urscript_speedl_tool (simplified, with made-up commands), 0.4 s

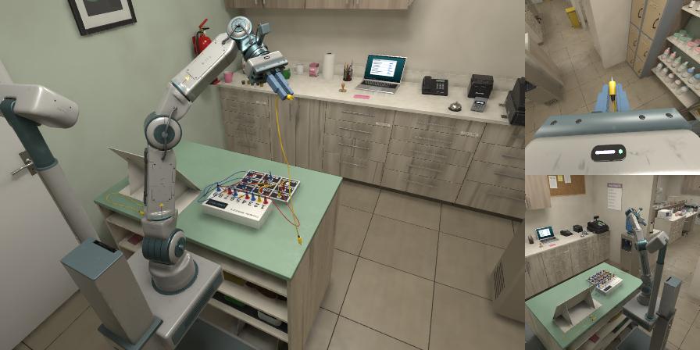R 44 307 796, 52 57 -64, -78 0 -63, 12. Base. Camera 996, -3 58 81, 100 6 0

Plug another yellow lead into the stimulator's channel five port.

speedl(in_tool([0.000, 0.000, 0.000, 0.00, 0.00, 0.00]), a=5)
rq_move(255)
set_base([0.000, 0.000, 0.000])
